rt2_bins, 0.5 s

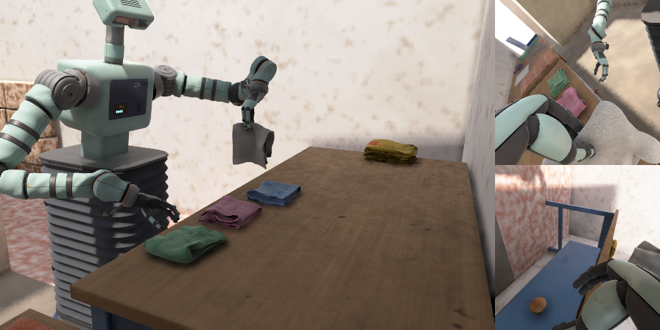R 404 -204 765, 80 -7 -60, 9 100 0, 52, tips 13 7 105, 18 72 105, 4 72 105. L 511 116 1008, 0 9 -100, -1 100 9, 8, tips 12 -26 106, 18 -48 107, 3 -47 106. Base. Camera 1065 -1082 1214, -41 88 -25, 90 43 1

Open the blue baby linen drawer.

0 135 133 103 126 106 146 89 128 128 128 128 128 128 128 128 128 128 128 128 128 128 128 255 128 128 128 128 128 128 128 128 128 128 128 128
